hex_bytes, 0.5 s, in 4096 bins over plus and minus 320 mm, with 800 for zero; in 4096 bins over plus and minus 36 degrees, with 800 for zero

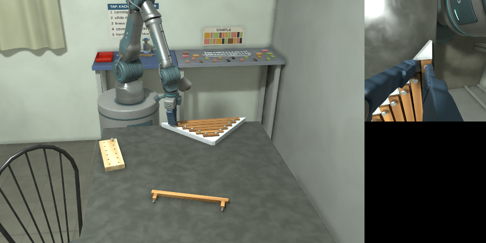R -44 786 1521, 4 99 17, 20 -17 97, 19. Base. Camera 1584, 0 46 89, 100 0 0

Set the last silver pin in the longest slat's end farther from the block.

8CE75B73A7DF7DE87EC8E800800800
